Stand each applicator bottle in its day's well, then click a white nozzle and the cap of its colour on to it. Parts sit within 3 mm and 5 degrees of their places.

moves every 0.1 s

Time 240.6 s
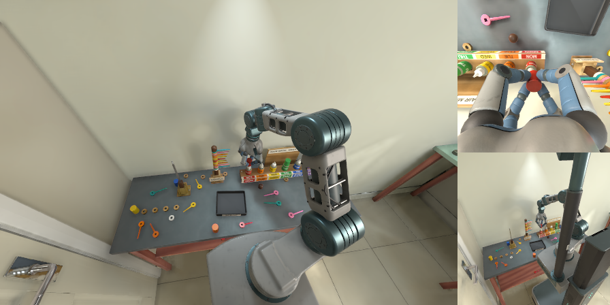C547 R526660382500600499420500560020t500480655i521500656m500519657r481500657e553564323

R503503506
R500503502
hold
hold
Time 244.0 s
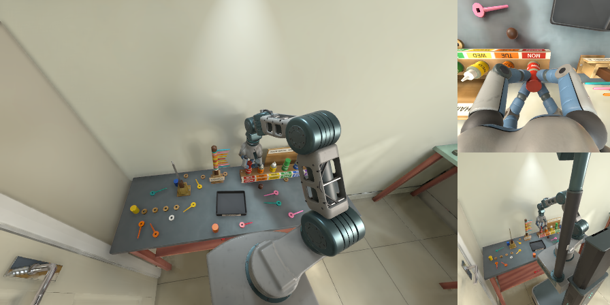C547 R526669385500600500420500560020t500480655i521500656m500519657r481500657e551567328

R500509499t500527483i459500469m500459468r541500468
R500508500t500510495i484500492m500484492r516500492
R500505500t500499500i501500500m500501500r499500500
Rt500497500i503500500m500503500r497500500
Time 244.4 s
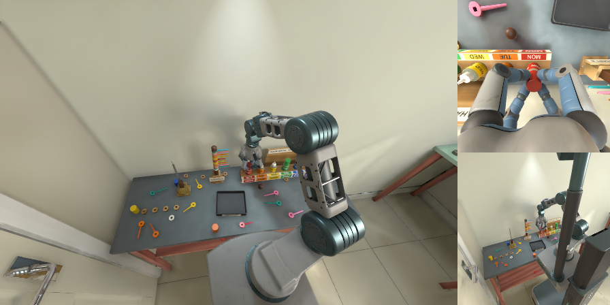C547 R526672385500600500420500560025t500477655i523500657m500521657r479500657e551568329

Rt500496500i504500500m500504500r496500500
R500501500
hold
hold
Rt500499501i502500500m500504500r495500500
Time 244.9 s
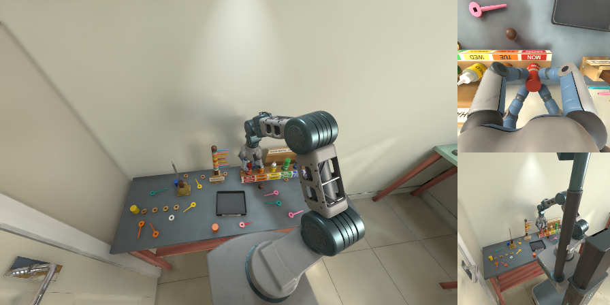C547 R527672384500600500420500560031t500474655i526500657m500524657r476500657e551568329

Rt500498501i503500500m500505500
Rt500497501
R500499500t500498501i502500501r498500500
R500496500t500498501
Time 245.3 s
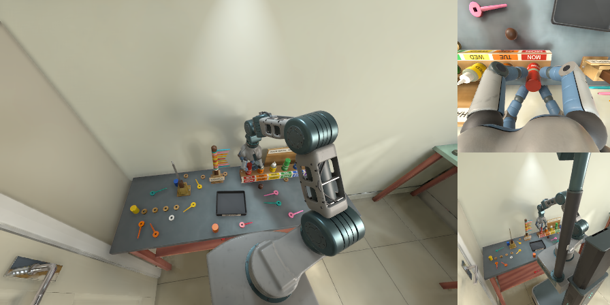C547 R527672384500600500420500560038t500472657i528500657m500529657r471500657e551568329

R500492500
R500487500
R499483499
R498483494e504495488
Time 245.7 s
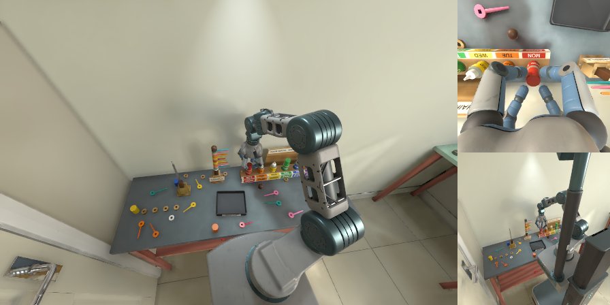C547 R526667384500600500420500560039t500471657i529500658m500529657r471500657e552566327

R495486488i499500500
R492490479t500505498i491500497m500492497r507500497
R488492471t500501500i499500500m500499500r501500500
R484494462t500506498i490500496m500490497r510500497
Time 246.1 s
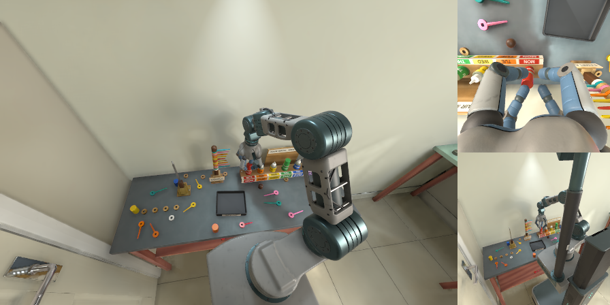C547 R523662376500600500420500560033t500473656i525500656m500525656r474500656e552562319

R481496456t500498501i502500501m500503501r497500501
R479500453499504499500t500498501i504500501r497500501
R477503452499508498500m500505502r495500502
R474510454498511497500
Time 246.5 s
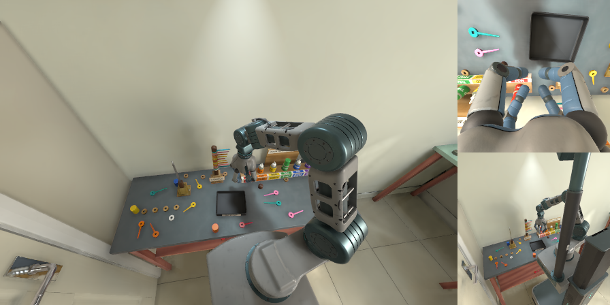C547 R514662356502600500424501565036t500472657i527500657m500527657r473500657e551558308

R472515457497514496500
R470514459497515496500e481505494
R469509458497515496500e481504495
R470503456497516496500e482500498
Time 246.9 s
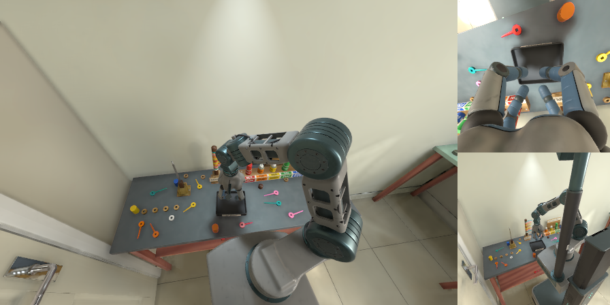C547 R502667338507600496439508579037t500472657i528500657m500528657r472500657e543559306

R469501456497516496500e482497501
R469500457497514497500e481496503
R472503458497512498500e479498504
R477512464498508499500e477502504
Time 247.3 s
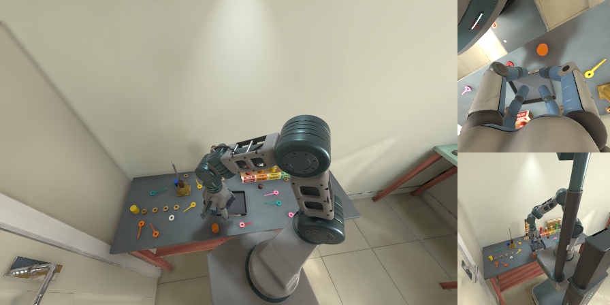C547 R489668319511599491458513590037t500472657i528500657m500528657r472500657e535558306

R482520472498505499500
R489524483
R494523492
R498518497500500501500
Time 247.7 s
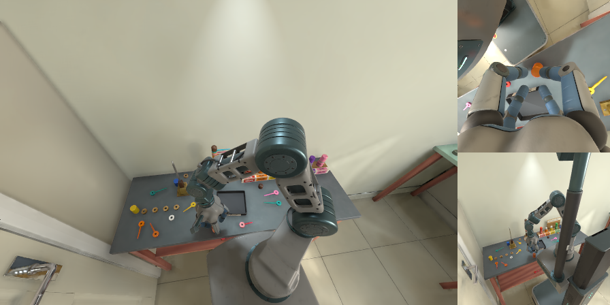C547 R484677310512599489462515591037t500472657i528500657m500528657r472500657e525561307

R499511500e491501504
R500505500
hold
hold
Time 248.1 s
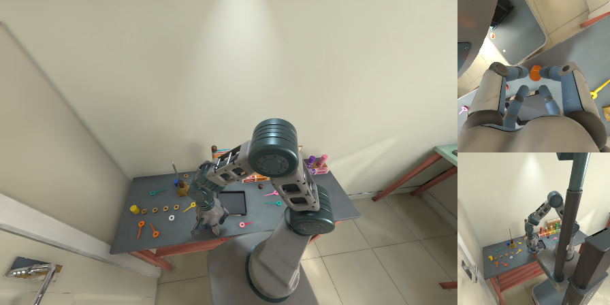C547 R484680310512599489462515591037t500472657i528500657m500528657r472500657e523561308

hold
hold
R500510500
R500520500
